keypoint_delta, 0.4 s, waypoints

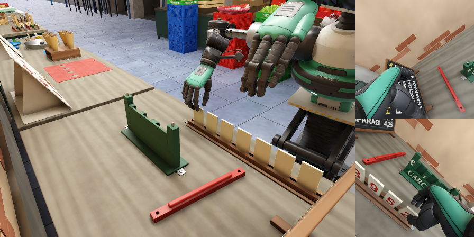R 70 390 759, 1 100 0, -71 1 -71, 26, tips 15 26 124, 21 67 126, 4 68 125, -12 68 122, -27 70 109. L 162 167 431, 0 100 0, 74 0 67, 96, tips 15 12 123, 21 -106 124, 4 -106 125, -13 -107 122, -28 -104 102. Camera 1292, -1 50 86, 100 3 0

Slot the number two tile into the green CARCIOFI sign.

R500516500489500489511500511t500506500i500490500m500492500r500492500l500492500 L500500500
